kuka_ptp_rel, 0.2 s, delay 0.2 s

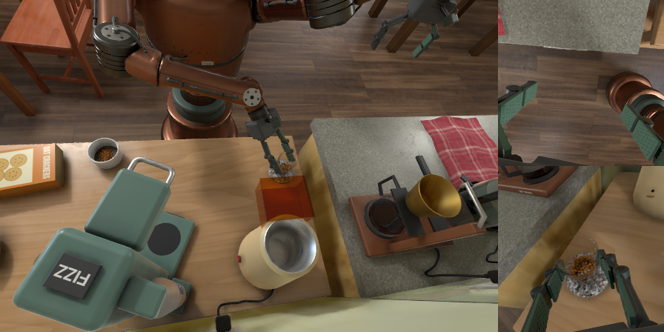R joints 107 11 -80 77 -121 47 -125, 582 356 59, 49 59 -64, 77 -64 0, 59. L joints 127 40 75 104 53 100 53, 256 665 298, 0 0 -100, 0 -100 0, 138. Torso joints 282. Camera 986 133 797, -45 13 -88, -4 99 16

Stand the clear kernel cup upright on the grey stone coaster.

R: PTP_REL {A1 0.04, A2 -0.01, A3 0.01, A4 0.01, A5 0.09, A6 0.07, A7 -0.04}
R: GRIP(80.1)
